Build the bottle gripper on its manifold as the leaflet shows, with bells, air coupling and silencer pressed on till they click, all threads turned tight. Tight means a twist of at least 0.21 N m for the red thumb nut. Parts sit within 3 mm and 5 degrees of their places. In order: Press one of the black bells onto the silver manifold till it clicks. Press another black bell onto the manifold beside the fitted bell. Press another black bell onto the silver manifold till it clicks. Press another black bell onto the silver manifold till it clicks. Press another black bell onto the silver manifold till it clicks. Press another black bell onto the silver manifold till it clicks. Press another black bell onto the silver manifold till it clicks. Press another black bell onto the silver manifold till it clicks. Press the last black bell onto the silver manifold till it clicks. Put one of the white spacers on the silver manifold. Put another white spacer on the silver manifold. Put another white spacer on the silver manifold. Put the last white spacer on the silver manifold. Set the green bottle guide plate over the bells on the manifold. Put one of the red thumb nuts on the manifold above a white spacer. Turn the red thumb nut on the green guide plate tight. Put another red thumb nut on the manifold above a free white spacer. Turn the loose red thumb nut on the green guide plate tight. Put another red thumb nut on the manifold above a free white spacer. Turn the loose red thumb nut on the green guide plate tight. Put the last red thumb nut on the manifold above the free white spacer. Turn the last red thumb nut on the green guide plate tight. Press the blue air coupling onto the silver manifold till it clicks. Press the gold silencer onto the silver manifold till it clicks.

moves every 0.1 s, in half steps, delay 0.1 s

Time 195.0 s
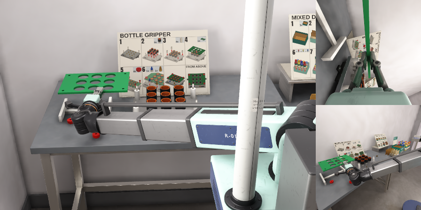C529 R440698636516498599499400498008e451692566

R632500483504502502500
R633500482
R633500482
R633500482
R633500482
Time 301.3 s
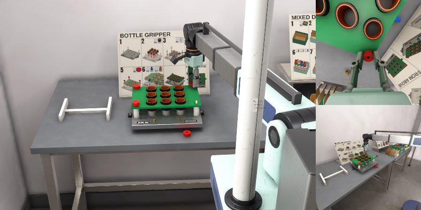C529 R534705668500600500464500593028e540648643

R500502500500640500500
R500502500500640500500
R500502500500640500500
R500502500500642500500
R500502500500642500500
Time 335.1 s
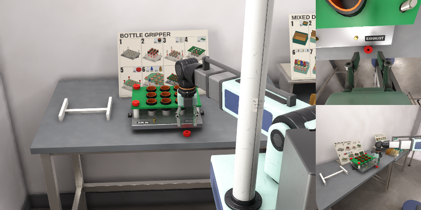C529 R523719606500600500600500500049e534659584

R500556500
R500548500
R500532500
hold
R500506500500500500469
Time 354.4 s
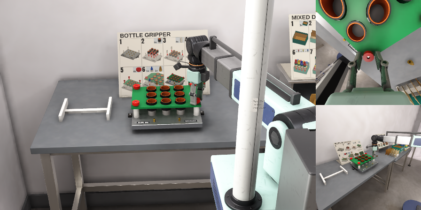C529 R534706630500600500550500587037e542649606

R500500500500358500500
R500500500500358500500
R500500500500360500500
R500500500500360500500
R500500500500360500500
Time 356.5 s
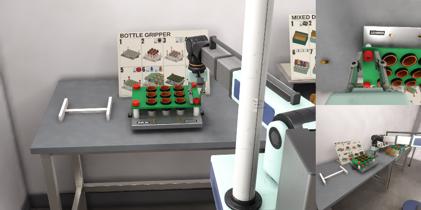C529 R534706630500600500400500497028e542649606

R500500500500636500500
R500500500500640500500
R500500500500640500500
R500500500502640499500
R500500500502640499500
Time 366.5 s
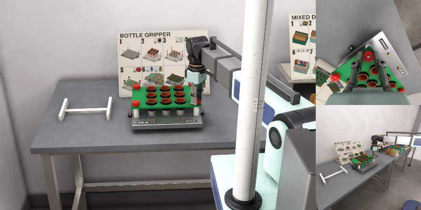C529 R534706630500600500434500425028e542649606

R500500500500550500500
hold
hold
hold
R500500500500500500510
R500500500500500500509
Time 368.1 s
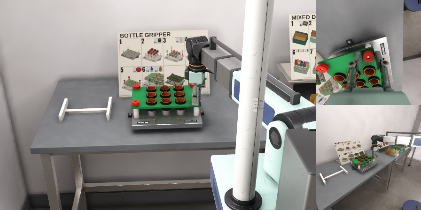C529 R534706630500600500483500401037e542649606

R500500500500372500500
R500500500500370500500
R500500500500370500500
R500500500500370500500
R500500500499372498500
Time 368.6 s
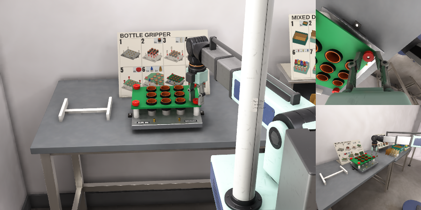C529 R534706630500600500571500430037e542649606

R500500500499372498500
R500500500500372500500
R500500500500372500500
R500500500500378500500
R500500500500414500500
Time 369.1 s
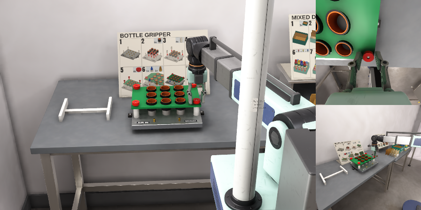C529 R534706630500600500598500518037e542649606

R500500500500454500500
hold
R500500500500496500481
R500500500500500500500
hold
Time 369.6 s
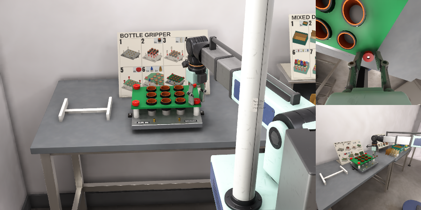C529 R534706630500600500589500546037e542649606

hold
hold
hold
R500500500500508500500
R500500500500542500500
R500500500500580500500
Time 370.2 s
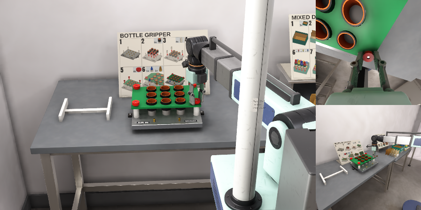C529 R534706630500600500590500545028e542649606

R500500500500608500500
R500500500500620500500
R500500500500624500500
R500500500500624500500
R500500500500624500500
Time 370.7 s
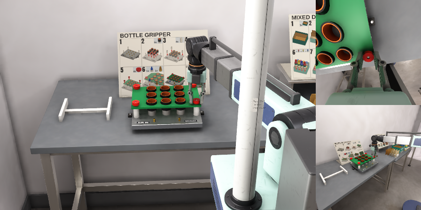C529 R534706630500600500596500473028e542649606

R500500500500624500500
R500500500500624500500
R500500500500624500500
R500500500500624500500
R500500500500624500500
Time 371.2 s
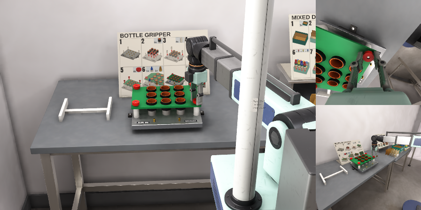C529 R534706630500600500537500407028e542649606

R500500500500624500500
R500500500500618500500
R500500500500586500500
hold
hold
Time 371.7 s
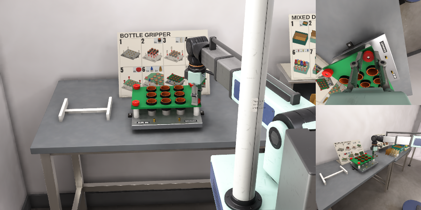C529 R534707630500600500455500411028e542649606

hold
hold
R500498500500504500510
hold
hold
hold
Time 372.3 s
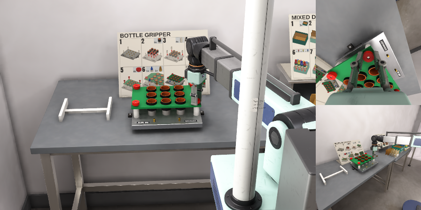C529 R534707630500600500449500414034e542649606

R500498500
R500480500
R498458504500494500500
R488446523494472500500
R477450547490448501500
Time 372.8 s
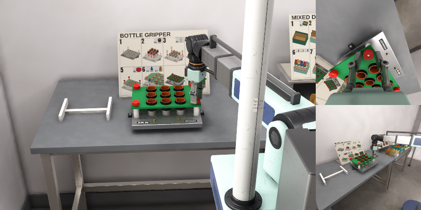C529 R534703630500600500449500414038e542647607

R469468564487434501500
R465488570486432502500
R462502575484428503500
R459510584486424505500
R457512588484420506500
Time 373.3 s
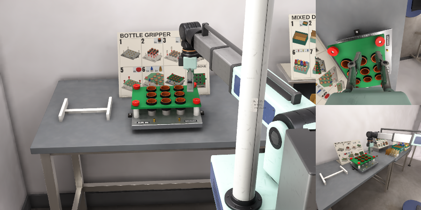C529 R528697643501600491491491401038e536641624

R456514589484418509500
R454514590481418511500
R455514592481418514500
R455512592480418517500
R456512589482420519500
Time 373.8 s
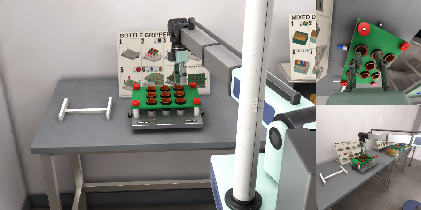C529 R519700662503598479550481415038e525645650

R458514582483424520500
R459516575484428522503
R460522561483424523500
R460528548481420524500
R463544516480420526500
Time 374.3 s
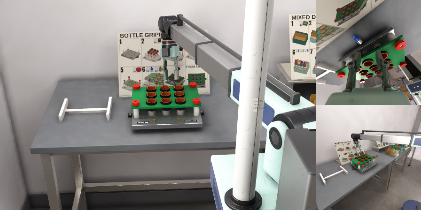C529 R510703679503595468590483459041e516649674

R471556488481428527500
R482566473484444522500
R492564478490460516500
R496546490495478510500
hold
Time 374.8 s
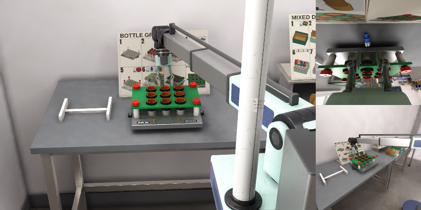C529 R504715679505591459600498508041e510661679

hold
hold
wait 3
R500516500
R500534500500498500500
R499552498
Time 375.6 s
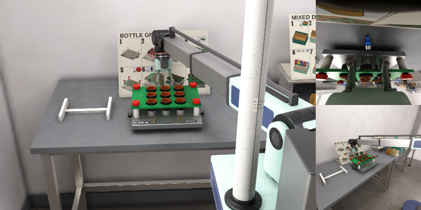C529 R504718679505591458599500512041e510664679

R497556500500496500500
R499546498
R500530500
R500514500
R500506500500500500469
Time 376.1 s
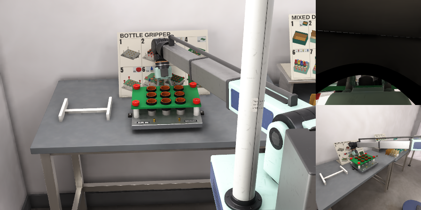C529 R504728679506591458599500514041e509673679

hold
hold
hold
hold
hold
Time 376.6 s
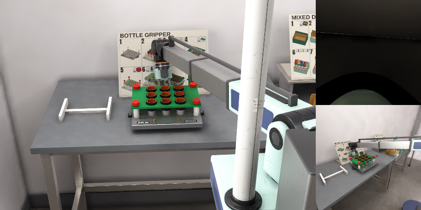C529 R504729679506591458599500514021e509674679

R500496500
R500478500
R500456500
R500426500502500499500
R500404500504500499500
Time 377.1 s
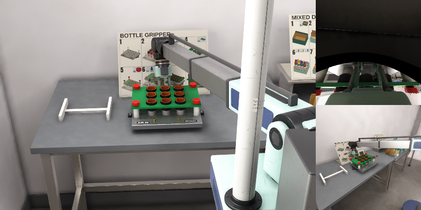C529 R504724679506591458599500514021e509671679

R500386500512502495500
R500378500519504494500
R498382491527504492500
R496394477536506490500
R492422457546506489500
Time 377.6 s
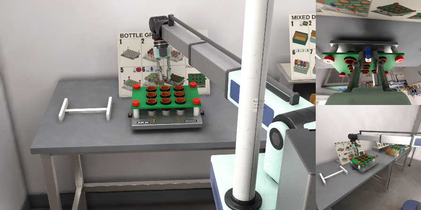C529 R504700678509595470599495512021e508649674

R489450438555508487500
R483478417562510486500
R481498402570512486500
R478510389575512488500
R477516382579512490500
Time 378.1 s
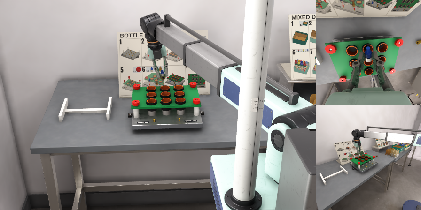C529 R500692662518598512598482499021e502637639

R474518379581510493500
R476518378581508496500
R476518378581506498500
R475518381581506501500
R476520391575504504500
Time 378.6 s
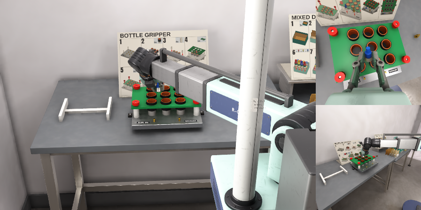C529 R495696637526573563597483480021e497651586

R478526402569500506500
R481546418563498506500
R485570434558498505500
R490584458542500503500
R496580480527500503500
